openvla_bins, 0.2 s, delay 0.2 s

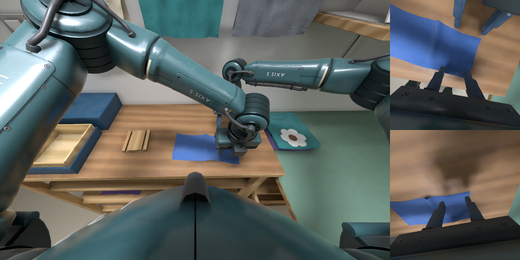R 122 -9 511, 1 81 58, 100 -2 1, 47. L 113 71 437, 0 50 87, 100 -2 1, 47. Base. Head 0 48. Camera 427, 0 -67 -74

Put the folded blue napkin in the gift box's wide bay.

135 136 127 128 130 135 84 137 131 131 128 129 133 84 128 128 128 128 128
